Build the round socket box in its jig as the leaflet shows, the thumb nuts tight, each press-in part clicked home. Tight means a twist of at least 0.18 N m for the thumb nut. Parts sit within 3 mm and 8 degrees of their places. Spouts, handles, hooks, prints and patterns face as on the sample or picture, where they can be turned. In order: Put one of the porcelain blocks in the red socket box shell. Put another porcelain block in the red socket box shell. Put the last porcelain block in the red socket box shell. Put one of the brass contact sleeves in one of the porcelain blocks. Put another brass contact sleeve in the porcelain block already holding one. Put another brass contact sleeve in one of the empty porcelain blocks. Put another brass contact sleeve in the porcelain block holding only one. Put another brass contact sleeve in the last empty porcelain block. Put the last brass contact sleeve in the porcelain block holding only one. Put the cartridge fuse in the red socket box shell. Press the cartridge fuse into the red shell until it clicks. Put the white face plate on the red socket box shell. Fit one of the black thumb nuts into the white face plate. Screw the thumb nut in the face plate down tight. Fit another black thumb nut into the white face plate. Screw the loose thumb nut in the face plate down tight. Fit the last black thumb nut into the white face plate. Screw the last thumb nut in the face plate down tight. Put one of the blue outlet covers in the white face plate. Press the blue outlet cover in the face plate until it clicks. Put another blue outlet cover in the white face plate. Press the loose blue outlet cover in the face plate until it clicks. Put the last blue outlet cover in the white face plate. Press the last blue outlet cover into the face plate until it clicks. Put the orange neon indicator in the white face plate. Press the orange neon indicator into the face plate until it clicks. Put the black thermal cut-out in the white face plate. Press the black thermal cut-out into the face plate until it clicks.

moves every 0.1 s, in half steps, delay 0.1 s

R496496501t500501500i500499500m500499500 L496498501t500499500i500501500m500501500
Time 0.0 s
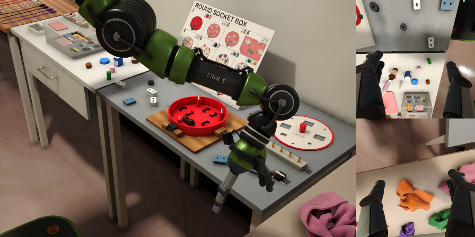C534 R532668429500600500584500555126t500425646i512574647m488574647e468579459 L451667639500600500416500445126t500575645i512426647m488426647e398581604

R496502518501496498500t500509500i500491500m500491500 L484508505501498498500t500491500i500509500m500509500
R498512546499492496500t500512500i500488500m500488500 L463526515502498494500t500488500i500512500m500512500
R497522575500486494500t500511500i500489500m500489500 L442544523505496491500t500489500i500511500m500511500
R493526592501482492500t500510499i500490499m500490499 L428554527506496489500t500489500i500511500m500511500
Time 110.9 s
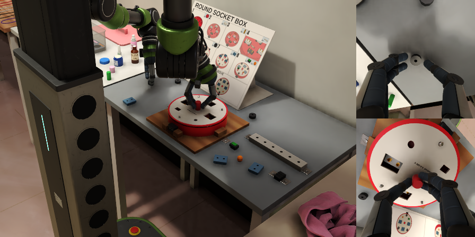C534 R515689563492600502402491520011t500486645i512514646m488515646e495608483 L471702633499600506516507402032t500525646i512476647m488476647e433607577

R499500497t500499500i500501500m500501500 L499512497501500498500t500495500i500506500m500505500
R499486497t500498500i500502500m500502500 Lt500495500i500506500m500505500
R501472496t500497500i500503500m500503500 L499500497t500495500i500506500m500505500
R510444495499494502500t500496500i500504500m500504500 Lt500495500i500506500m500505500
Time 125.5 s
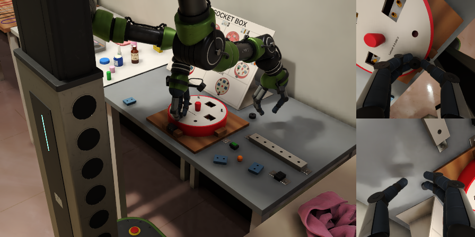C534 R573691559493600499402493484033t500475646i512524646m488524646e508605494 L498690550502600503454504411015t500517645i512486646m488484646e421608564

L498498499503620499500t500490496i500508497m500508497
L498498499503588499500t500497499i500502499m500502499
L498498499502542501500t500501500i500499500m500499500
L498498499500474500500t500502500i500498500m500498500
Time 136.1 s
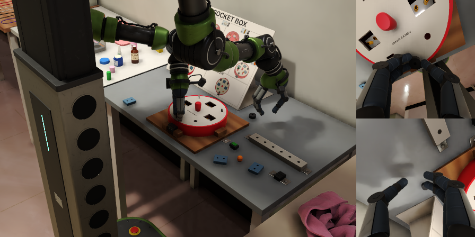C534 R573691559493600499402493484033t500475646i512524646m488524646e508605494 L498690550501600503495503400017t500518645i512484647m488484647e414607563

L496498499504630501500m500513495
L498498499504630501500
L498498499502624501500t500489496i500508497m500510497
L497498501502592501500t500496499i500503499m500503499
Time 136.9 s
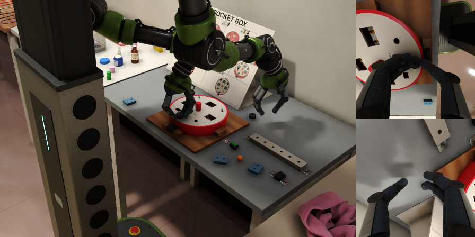C534 R573691559493600499402493484033t500475646i512524646m488524646e508605494 L498690550504600503414505450020t500519645i512482647m488482647e429608563

L498498499497374501500t500505500i500495500m500495499
L498498499497372501500
L500498500496372501500t500502500
L501500498496372499500m500499500
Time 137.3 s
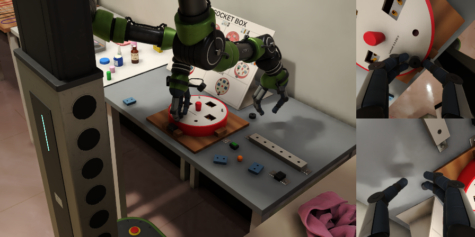C534 R573691559493600499402493484033t500475646i512524646m488524646e508605494 L498690550501600504474504403029t500524645i512478647m488477646e421608564

L498500499496372499500
L498500499497372497500
L498498499497378497500t500496500i500504500m500504500
L498498499497410495500t500495500i500505500
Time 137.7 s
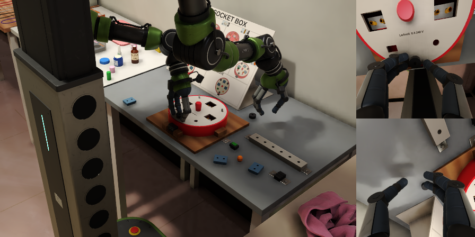C534 R573691559493600499402493484033t500475646i512524646m488524646e508605494 L498690550499600501552502415030t500524645i512477647m488477646e410606563

Lt500495500i500505500m500505500
L498500499503520499500t500495500i500505500m500505500
L498500499504578501500t500501500i500505500m500505500
L499500497504614501500t500501500i500505500m500505500
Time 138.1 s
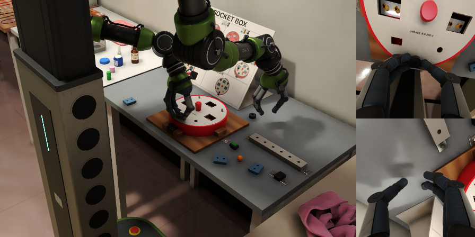C534 R573691559493600499402493484033t500475646i512524646m488524646e508605494 L498690550500600501567501425020t500519646i512482647m488483646e404605564

L499500496502626501500i500500499m500505500
L499498496502630501500t500493498i500504498m500502499
L499498497501630503500t500487496i500509497m500506498
L499498497504630501500t500483494i500513496m500510496
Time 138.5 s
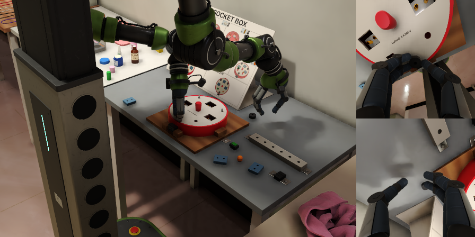C534 R573691559493600499402493484033t500475646i512524646m488524646e508605494 L498690550501600503495503400018t500519645i512483647m488485647e414607563

L498498499504628501500t500485494i500513495
L498498499504628501500i500514495m500511496
L498496499502624501500t500490496i500511496m500508497
L498496499502592501500t500497499i500504499m500503499
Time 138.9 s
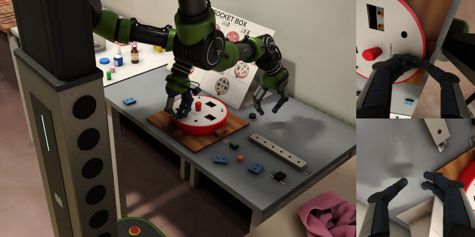C534 R573691559493600499402493484033t500475646i512524646m488524646e508605494 L498690550504600503425505434015t500517645i512483647m488486646e425608564

L499498497502556501500t500501500i500499500m500499500
L499498497502526501500t500502500i500498500m500497500
Lt500503500i500497500m500496500
Lt500504500i500496500m500496500
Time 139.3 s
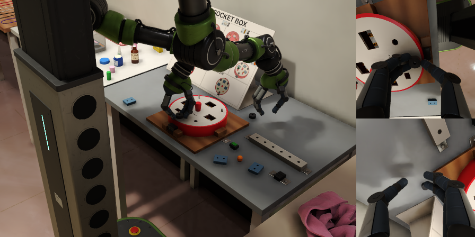C534 R573691559493600499402493484033t500475646i512524646m488524646e508605494 L498690550505600502407505464020t500520645i512481647m488484647e429608563

Lt500505500i500496500m500493500
Lt500503500
L498500499500492500500m500497500
L500500500500454500500m500499500
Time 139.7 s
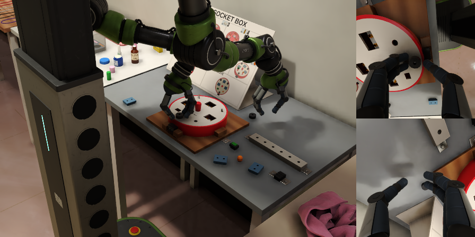C534 R573691559493600499402493484033t500475646i512524646m488524646e508605494 L498690550505600502407505464030t500524645i512477647m488477647e429608563

L500498500497412501500
L500498500497384501500
L501498498497374501500
L499500497496372501500
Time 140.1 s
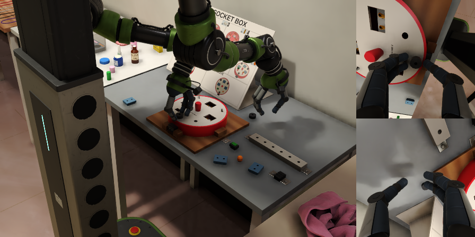C534 R573691559493600499402493484033t500475646i512524646m488524646e508605494 L498690550503600504439504421030t500524645i512477647m488477647e426608564

L498498499496372501500
L498498499496372499500
L498498499496372499500
L498500499497372497500
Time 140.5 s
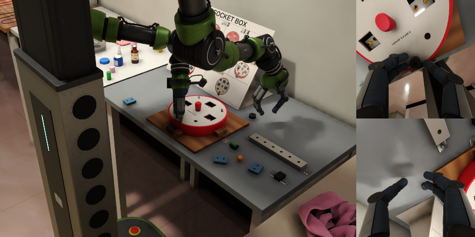C534 R573691559493600499402493484033t500475646i512524646m488524646e508605494 L498690550499600502515502401030t500524645i512477647m488477647e416607563

L500500500497378497500t500497500i500506499m500504500
L500498500499410496500t500496500m500505500
L501498498499454496500t500496500i500506499m500505500
L498500499501522498500t500496500i500505500m500505500
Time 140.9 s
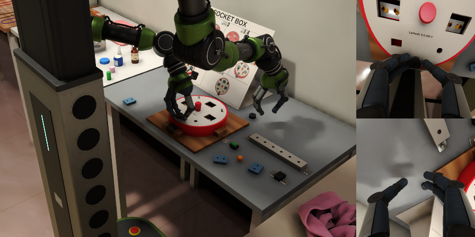C534 R573691559493600499402493484033t500475646i512524646m488524646e508605494 L498690550499600500573501432023t500522645i512481646m488480647e405606564

L498500499502578501500t500496500i500504500m500505500
L499500497504614501500t500501500i500504500m500505500
L497500497504626501500i500505500m500501500
L499498497502630501500t500497499i500502499m500502499
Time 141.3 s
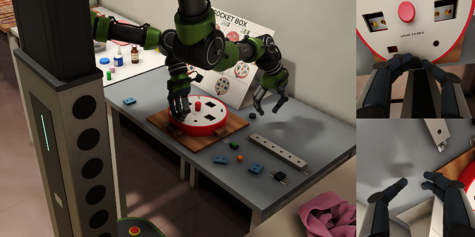C534 R573691559493600499402493484033t500475646i512524646m488524646e508605494 L498690550500600502535502406019t500521646i512485647m488484647e409606563

L499498497501630503500t500490497i500505498m500506498
L497498497504628501500t500484494i500509496m500510496
L496498499504628501500t500484494i500511496m500511496
L496498499504628501500
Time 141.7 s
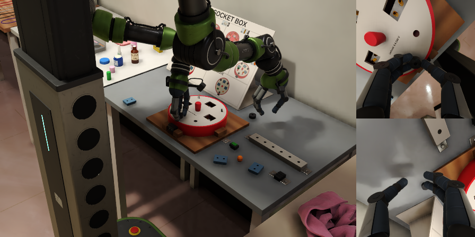C534 R573691559493600499402493484033t500475646i512524646m488524646e508605494 L498690550503600503456504410016t500518645i512485647m488485647e421608564

L498498499502622501500t500490497i500509497m500508497
L498498499502592501500t500497499i500503499m500503499
Lt500501500i500499500m500499500
L498498499500480500500t500502500i500498500m500498500
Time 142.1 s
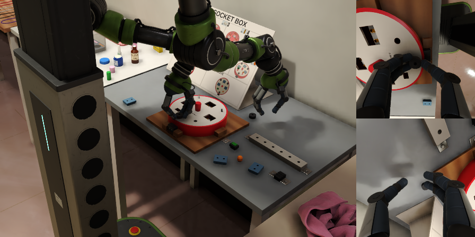C534 R573691559493600499402493484033t500475646i512524646m488524646e508605494 L498690550505600502410505458017t500519645i512485647m488485647e429608563

L499498497499422502500t500503500i500497500m500497500
L501498498497386501500t500504500i500496500m500496500
L501498498497374501500t500505500i500493500m500494500
L498500499496372501500i500495500
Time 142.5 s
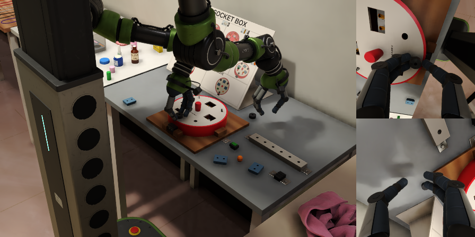C534 R573691559493600499402493484033t500475646i512524646m488524646e508605494 L498690550503600504438504422024t500523645i512481647m488481647e426608564

L498500499496370501500t500500501
L498500499496372499500
L500498500496372499500
L498498499497372497500
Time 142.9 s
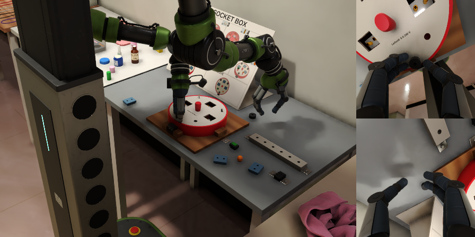C534 R573691559493600499402493484033t500475646i512524646m488524646e508605494 L498690550499600502514502401030t500524646i512477647m488477647e416607563

L498498499497378497500t500495500i500505500m500505500
L498500499497410495500t500494500i500506500m500506500
L501498498t500494500
L499500497503520499500t500494500i500506500m500506500
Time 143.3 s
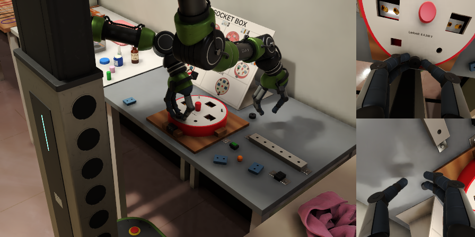C534 R573691559493600499402493484033t500475646i512524646m488524646e508605494 L498690550500600500573500432021t500520646i512481647m488481647e405606564

L498500499504578501500t500499500i500506500m500506500
L498500499504614501500t500497499i500502499m500501499
L499500497502626501500t500491497i500504498m500504498
L499500497502630501500t500485494i500508496m500508496
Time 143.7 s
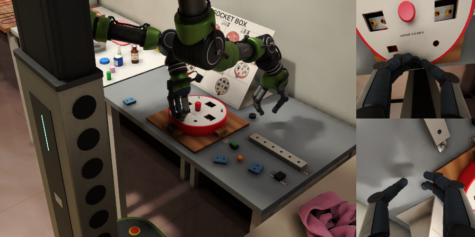C534 R573691559493600499402493484033t500475646i512524646m488524646e508605494 L498690550500600502535502406018t500519646i512484647m488483647e409606563

L499500497503630503500t500482492i500511495m500512495
L498498499504630501500i500511496
L497498501504630501500
L496498501502630501500t500485494
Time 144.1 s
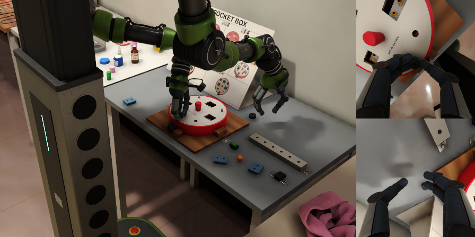C534 R573691559493600499402493484033t500475646i512524646m488524646e508605494 L498690550503600504457504410015t500516645i512484646m488483646e421608564

L496498501502624501500t500489496i500508497m500510497
L497496501502592501500t500496499i500503499m500503499
Lt500501500i500499500m500499500
L501498498500480500500t500502500i500498500m500498500
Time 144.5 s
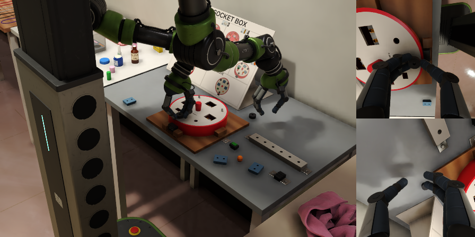C534 R573691559493600499402493484033t500475646i512524646m488524646e508605494 L498690550505600502410505457017t500517645i512483647m488483647e428608563

L501498498499422502500t500503500i500497500m500497500
L499498497499386502500t500503500i500496500m500496500
L498498499497374503500t500505500i500495500m500496500
L498500499496372501500
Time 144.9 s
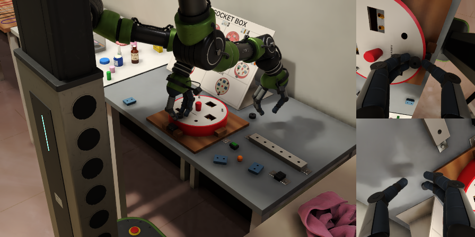C534 R573691559493600499402493484033t500475646i512524646m488524646e508605494 L498690550503600504439505421024t500521646i512480647m488479647e426608564

L498500499496372501500
L498500499496372499500
L498500499496372499500
L498498499497372497500
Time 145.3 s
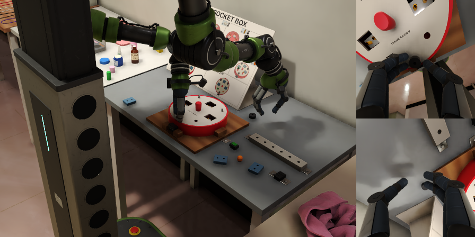C534 R573691559493600499402493484033t500475646i512524646m488524646e508605494 L498690550499600502515502401030t500524646i512477647m488477647e416607563

L498498499497378497500t500496500i500504500m500505500
L501498498499410496500t500495500i500505500m500506500
Lt500495500i500505500
L499500497501522498500t500495500i500505500m500506500
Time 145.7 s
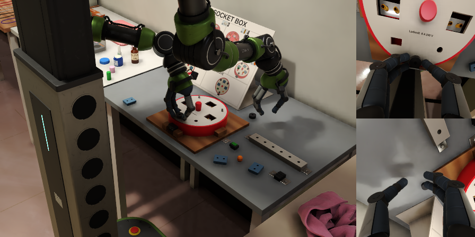C534 R573691559493600499402493484033t500475646i512524646m488524646e508605494 L498690550499600500573501432023t500521646i512480647m488481647e405606564

L498500499502578501500t500495500i500505500m500506500
L498500499504614501500t500500499i500502500m500506500
L499500497504626501500t500496499i500503499m500503499
L499500497502630501500t500490496i500507497m500506497
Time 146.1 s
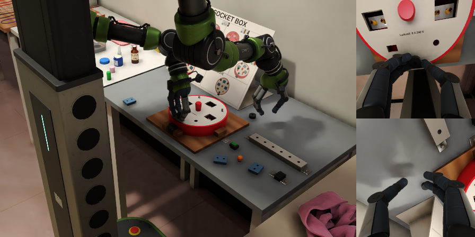C534 R573691559493600499402493484033t500475646i512524646m488524646e508605494 L498690550500600502535502406018t500519646i512483647m488485648e409606563

L497500497501630503500t500485494i500511496m500510495
L496498499501630503500t500484494i500511496m500512495
L496498499504630501500t500485494
L498498499504630499500i500512496
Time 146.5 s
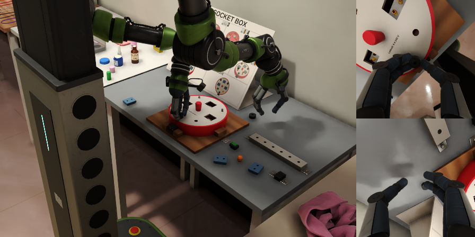C534 R573691559493600499402493484033t500475646i512524646m488524646e508605494 L498690550502600503457504410015t500517645i512484647m488485647e421608564

L496498499503624499500t500490496i500509497m500509497
L496498499502592501500t500497499i500503499m500503499
L496498499501556503500t500501500i500499500m500499500
L499498497t500502500i500498500m500498500
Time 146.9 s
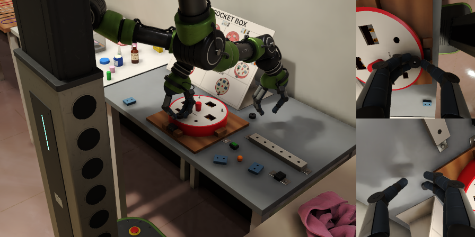C534 R573691559493600499402493484033t500475646i512524646m488524646e508605494 L498690550505600502410506457017t500517645i512483647m488484647e428608563

Lt500503500i500497500m500497500
L498498499500502500500t500504500i500496500m500496500
Lt500505500m500494499
Lt500503500
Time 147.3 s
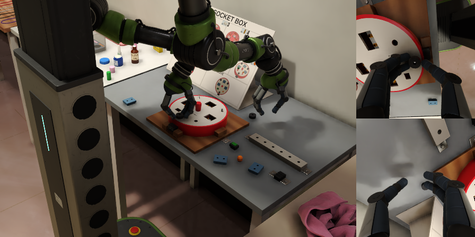C534 R573691559493600499402493484033t500475646i512524646m488524646e508605494 L498690550505600502407505464024t500521645i512479647m488480647e429608563

L498500499500492500500i500498500m500497500
L501500498500456500500
L501500498500414500500
L501500498499384502500t500501501
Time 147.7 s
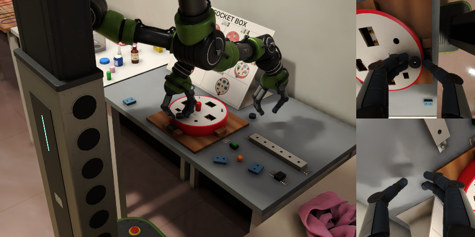C534 R573691559493600499402493484033t500475646i512524646m488524646e508605494 L498690550504600503414505450029t500523645i512477647m488477647e429608563

L500498500497374501500
L498498499496372501500
L498498499496372501500
L499500497496372499500
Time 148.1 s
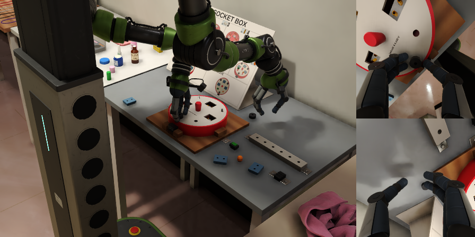C534 R573691559493600499402493484033t500475646i512524646m488524646e508605494 L498690550501600503474503403031t500525646i512477647m488477647e421608564

L498500499496372499500
L498500499497372497500
L500498500497378497500t500495500i500505500m500505500
L500498500497410495500t500494500i500506500m500506500
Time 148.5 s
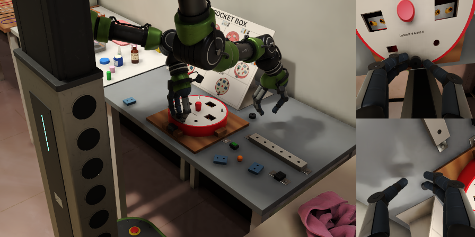C534 R573691559493600499402493484033t500475646i512524646m488524646e508605494 L498690550499600501552502415030t500524646i512477647m488477647e410606563

L501498498499454496500t500494500i500506500m500506500
L496500499503520499500t500494500i500506500m500506500
L498500499504578501500t500499500i500506500m500506500
L498500499504614501500t500500499i500502499m500506499
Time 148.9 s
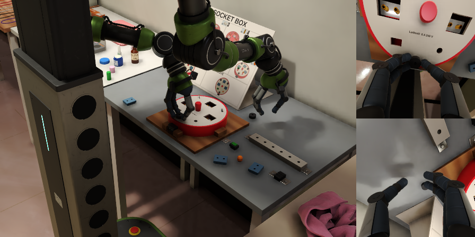C534 R573691559493600499402493484033t500475646i512524646m488524646e508605494 L498690550500600501567501426018t500519646i512483647m488483647e405605564

L499500497502628501500t500491497i500506498m500505498
L499500497502630501500t500478491i500514494m500513494
L499498497501630503500t500469484i500522490m500520490
L497498497504630501500t500468482i500524488m500524488
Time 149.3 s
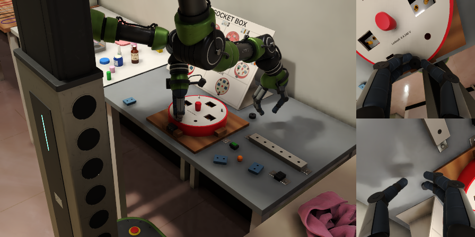C534 R573691559493600499402493484033t500475646i512524646m488524646e508605494 L498690550501600503495503400015t500517645i512485647m488485647e415607563

L496498499504630501500
L496498501504630501500t500471484
L497496501502624501500t500478489i500518492m500519492
L498496499502592501500t500492497i500506498m500507498
